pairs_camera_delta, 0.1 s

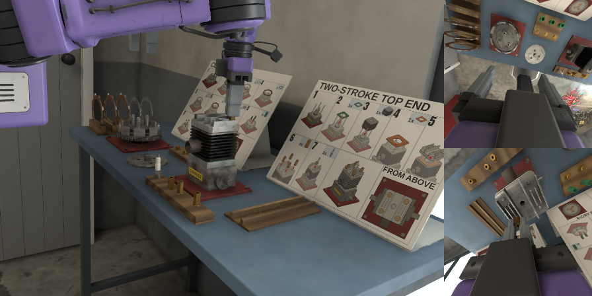R 25 -88 945, -8 96 28, -23 -29 93, 12. L -225 -283 1150, -8 96 28, 61 27 -75, 94. Base. Camera 371, 8 -96 -28

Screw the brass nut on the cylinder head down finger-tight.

R: position x=+1 y=+0 z=+0 rotation rx=-3.4 ry=+36.4 rz=+10.5 grip=-12 | L: position x=+1 y=+1 z=+0 | base forward=+0 left=+0 turn_left=+0.0
